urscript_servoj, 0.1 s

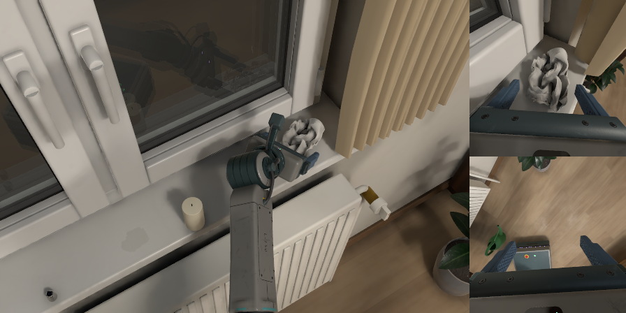R joints 48 0 68 0 -116 0, 726 -240 28, 0 0 -100, 0 -100 0, 110. L joints 44 26 55 -129 57 -40, 849 458 35, 76 -27 -59, -33 -95 1, 96. Torso joints 841. Camera 229 412 916, 53 15 -83, 25 -97 -2
servoj([0.8363, 0.0000, 1.1863, -0.0012, -2.0187, -0.0007]) # right
rq_move(0) # right
servoj([0.7701, 0.4458, 0.9583, -2.2511, 0.9961, -0.7033]) # left
rq_move(33) # left
set_torso([0.841])

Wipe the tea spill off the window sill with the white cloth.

servoj([0.8354, 0.0002, 1.1889, -0.0012, -2.0198, -0.0007]) # right
servoj([0.6964, 0.5044, 1.1668, -2.2463, 1.0787, -0.5775]) # left
